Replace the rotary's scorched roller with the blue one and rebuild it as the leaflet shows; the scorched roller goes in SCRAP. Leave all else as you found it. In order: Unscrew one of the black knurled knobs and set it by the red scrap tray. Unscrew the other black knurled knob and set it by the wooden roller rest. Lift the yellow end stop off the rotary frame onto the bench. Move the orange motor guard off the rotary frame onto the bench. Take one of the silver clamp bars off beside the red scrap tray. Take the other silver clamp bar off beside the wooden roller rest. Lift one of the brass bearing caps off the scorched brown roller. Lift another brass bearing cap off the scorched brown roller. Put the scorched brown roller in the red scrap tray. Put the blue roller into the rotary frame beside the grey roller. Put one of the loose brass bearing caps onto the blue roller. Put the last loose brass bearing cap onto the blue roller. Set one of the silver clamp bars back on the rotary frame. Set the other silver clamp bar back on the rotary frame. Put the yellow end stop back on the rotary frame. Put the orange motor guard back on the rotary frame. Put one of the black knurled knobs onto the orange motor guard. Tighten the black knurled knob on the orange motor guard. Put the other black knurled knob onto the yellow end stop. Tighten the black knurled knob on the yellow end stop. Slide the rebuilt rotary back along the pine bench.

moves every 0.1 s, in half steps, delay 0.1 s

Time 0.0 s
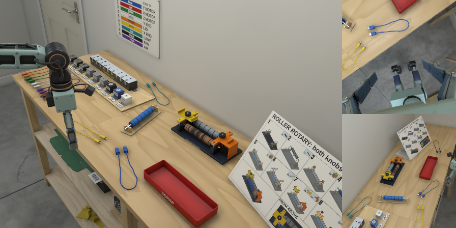C534 R421672464500600500537500407138e340597431

hold
R500498500
R500488500e500488500
R500476500e500476500
R500468500e500464500
R500460500e500460500
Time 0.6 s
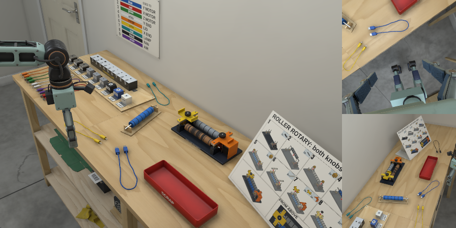C534 R421669464500600500537500407138e340594431

R500450500e500458500
R500450500e500460500
R500456500e500460500
R500460500e500460500
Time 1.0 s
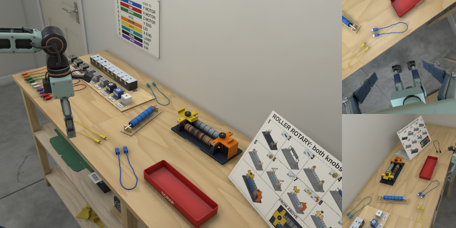C534 R421659464500600500537500407138e340585431

R500460500e500460500
R500462500e500460500
R500460500e500460500
R499458502e500460500
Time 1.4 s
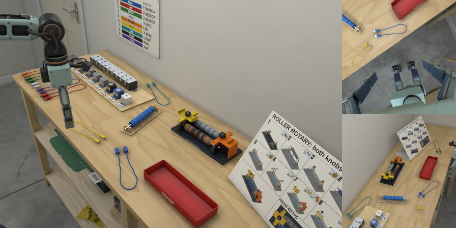C534 R421650464500600500537500407138e340577431

R499460502e500460500
R500460500e500460500
R501464498e500460500
R500464500e500460500
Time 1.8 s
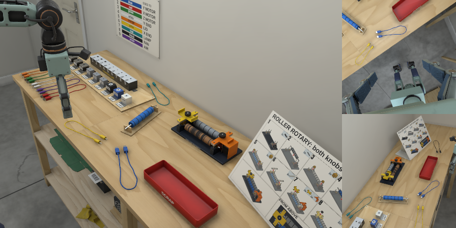C534 R421642464500600500537500407138e340568431

R500460500e500460500
R500460500e500460500
R500460500e500460500
R500460500e500460500
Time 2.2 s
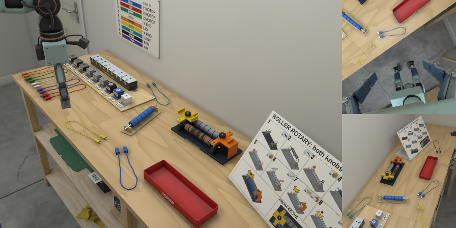C534 R421633464500600500537500407138e340559431

R500462500e500460500
R500466500e500458500
R500478500e500464500
R500488500e500480500
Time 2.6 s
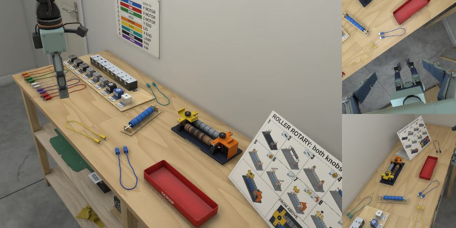C534 R421624464500600500537500407138e340550431

hold
hold
hold
B503497502
B507493506
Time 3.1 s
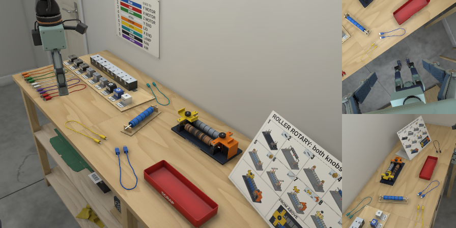C534 R421623464500600500537500407138e340548431

B512487510
B516483513
B520479517
B524475520
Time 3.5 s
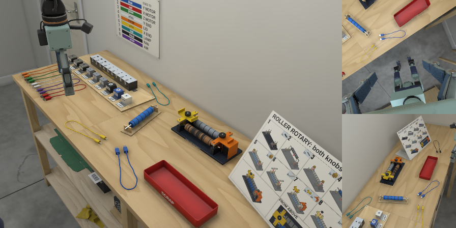C534 R426622464500600500540500408138e346548428

B527471522
B529469525
B532467527
B534465528
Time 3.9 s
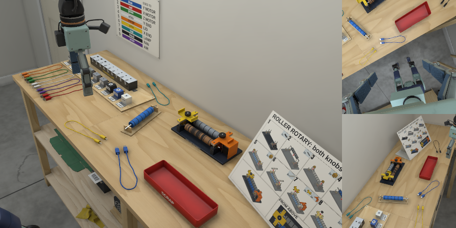C534 R438623463500600500546500411138e360548423

B534464528
B535464529
B535464529
B533466528
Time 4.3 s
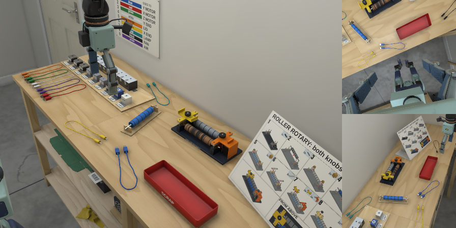C534 R452622465500600500552500415138e380548418

B532467526
B530469525
B527472522
B523476520
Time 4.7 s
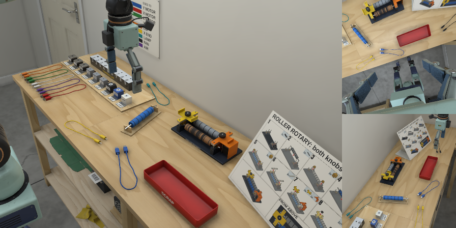C534 R467622467500600500559500419138e399548415

B519480516
B515483513
B511488509
B506493506
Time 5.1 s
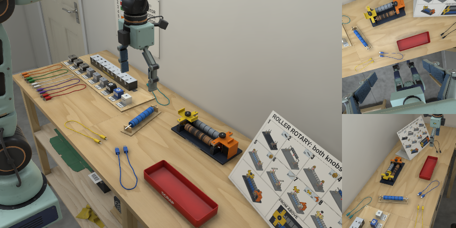C534 R478623470500600500564500423138e411548413

hold
hold
hold
hold
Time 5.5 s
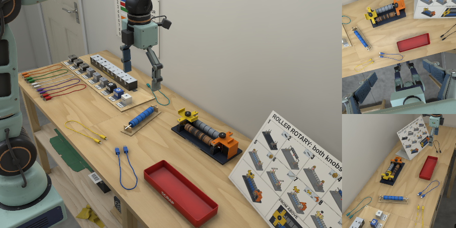C534 R479622470500600500565500424138e413548413

R509492508500506500460
R519490518502516501460
R536518532503526502460
R548552543505536503460
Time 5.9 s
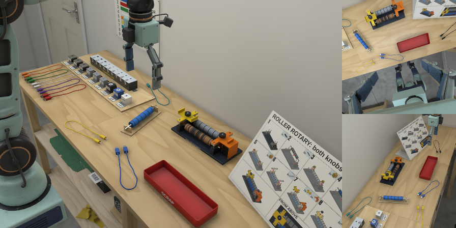C534 R481621472500600501560501420128e415548414

R556572549505540503460
R555574548504542501460
R553574546506542499460
R553576549507542500469
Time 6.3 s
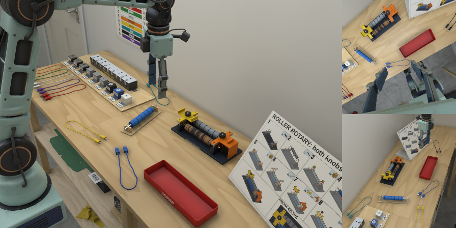C534 R492635482498600504535504406072e427552424

R555576548508542498500
R555576548507542497500
R552574548507542497500
R553576549508542498500
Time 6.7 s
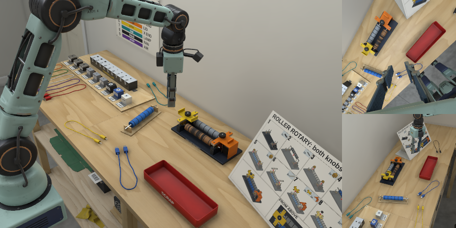C534 R504651492499600508504508400041e439559433

R556576546508542496500
R555574548508542496500
R553574549508544496500
R556576549508544496500
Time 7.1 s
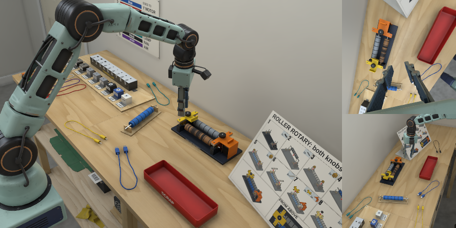C534 R514666501502599512477512404041e448569443

R555576548506542495500
R553574546506542495500
R551576545506542495500
R546574539505538493500
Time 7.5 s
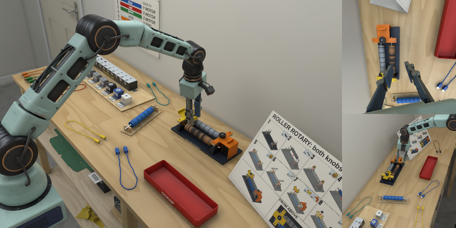C534 R525682512508599514447516417041e456583454

R531566526505528493500
R515552513503518495500
R507532505
R503518502
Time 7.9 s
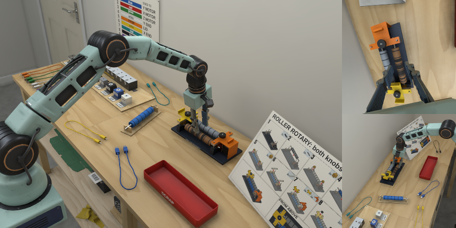C534 R534699519515598514428520433041e459595462

R500508500
hold
hold
hold
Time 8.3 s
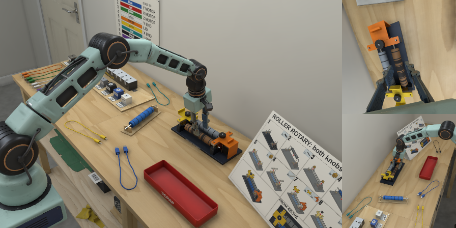C534 R534701519515598514428521434041e459596462

R500500500500502500500
hold
hold
R503518502
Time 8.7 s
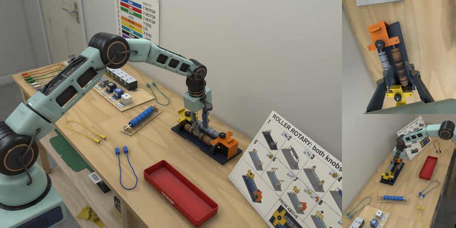C534 R534701519516598514427521435041e459595462

R508534503
R509540504
R507538505502502501500
R505528503
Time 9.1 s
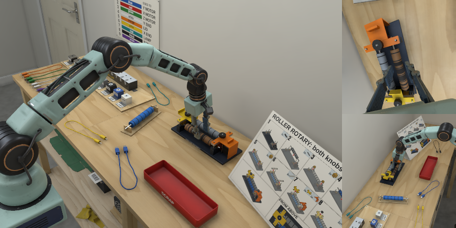C534 R535707520515598514427521435041e461600463

R503520502
hold
hold
hold
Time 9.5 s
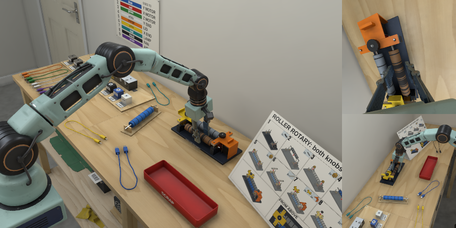C534 R536712521515598514427521435041e462603464

hold
R502500501500500500460
hold
hold
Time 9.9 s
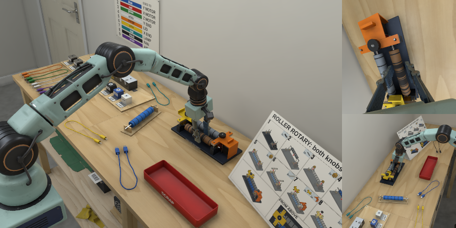C534 R536711521515598515427521435038e462603464

hold
hold
hold
hold
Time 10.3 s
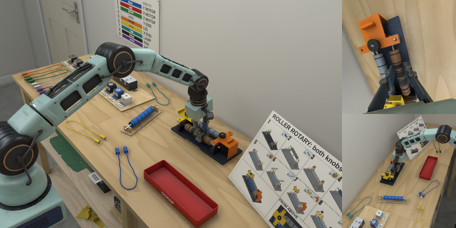C534 R536712521515598515427521435029e462603464

hold
R493500493
R486498488
hold
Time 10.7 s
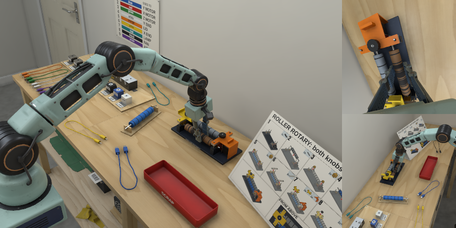C534 R536712521516598515427522436029e462603464

hold
R488498489
hold
hold
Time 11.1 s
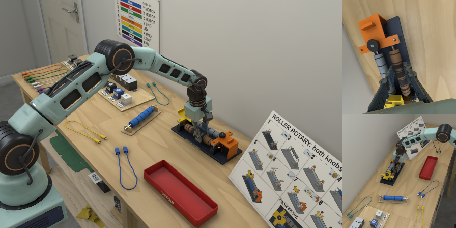C534 R536712521517597516427523436029e462601464

R488494489
R488488489
hold
R488488489
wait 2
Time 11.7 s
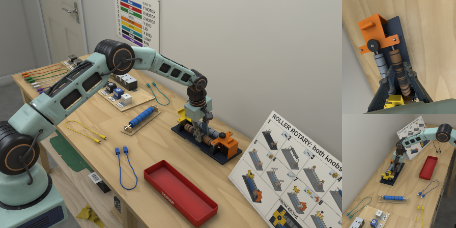C534 R536711521516597515427522436029e462601463

R488484489
R488480489
hold
hold
hold
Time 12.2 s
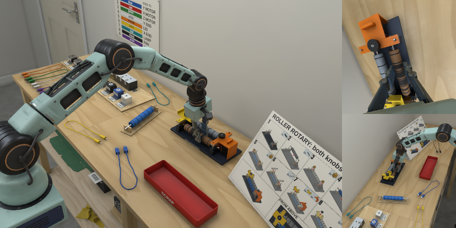C534 R535711520516598515427521435029e461601463

R481480482
R467480470
R459480462
R454480458
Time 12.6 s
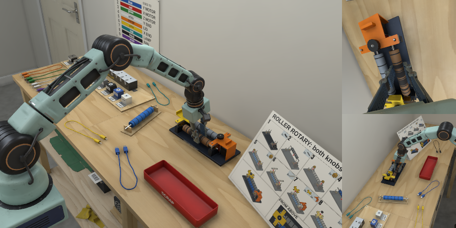C534 R533711518517597516427523436029e460597463

R454480458
R454480461
R454480461
R452480460
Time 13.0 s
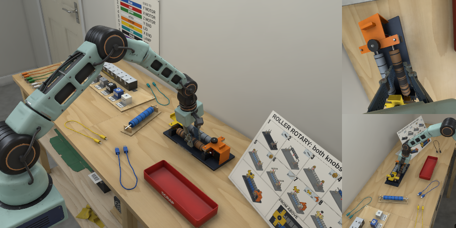C534 R527711512517597516427523436029e457590460

R456480462
R456480462
R456480462
R461480465
